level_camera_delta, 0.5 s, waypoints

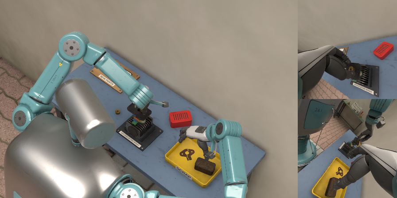R 178 1498 975, -1 100 0, -76 -1 65, 96, tips 15 -11 123, 21 104 124, 4 104 125. L -3 1502 1163, 1 100 0, 7 0 -100, 26, tips 15 -26 125, 21 -68 125, 4 -67 125. Base. Camera 1680, 1 78 63, 100 -1 0

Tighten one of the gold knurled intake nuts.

R500500500t500500500i500500500m500500500 L496510501500401502487t500492500i500506500m501508500 B500500500
